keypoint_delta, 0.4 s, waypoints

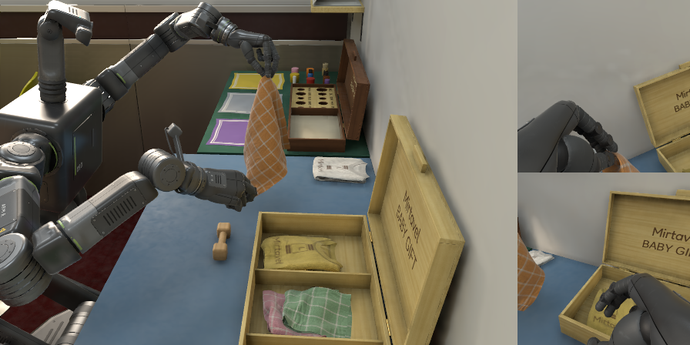R -64 575 967, 11 82 56, 99 -15 1, 34, tips 15 22 124, 24 71 126, 6 71 126, -10 40 66, -21 39 59. L 18 379 1253, 36 84 -41, -91 42 6, 0, tips 13 -40 125, 24 -49 125, 6 -52 125, -10 -43 55, -22 -42 51. Base. Camera 1561, -1 47 88, 100 1 0

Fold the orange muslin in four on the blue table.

R501500500t500500500i500500500m500500500r500500500l500500500 L493490501496502500504498499t504480493i497507497m499509496r500500501l500500500 B500499500
